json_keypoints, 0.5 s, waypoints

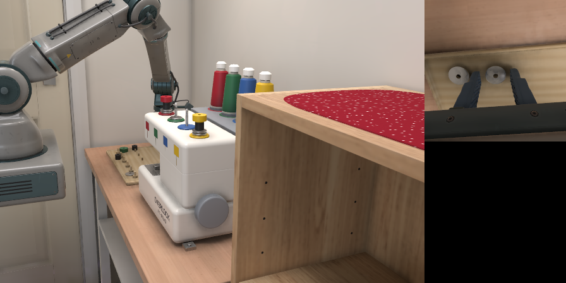R 523 255 727, 0 0 -100, 1 -100 0, 41. Camera 114 -1116 1160, 38 88 -27, 92 -39 2
{"arm": {"points": [523.0, 254.8, 846.6, 522.8, 285.1, 726.5, 523.3, 224.1, 726.6]}}

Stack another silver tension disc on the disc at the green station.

{"arm": {"points": [522.4, 254.4, 841.0, 522.7, 264.6, 721.0, 522.8, 243.6, 721.0]}}
